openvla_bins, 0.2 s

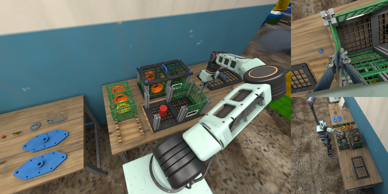R 421 -50 871, 1 64 77, -94 26 -21, 4. Base. Head -20 50. Camera 819, 0 -64 -77

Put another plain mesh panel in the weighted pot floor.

128 128 128 127 128 128 51 128 128 128 128 128
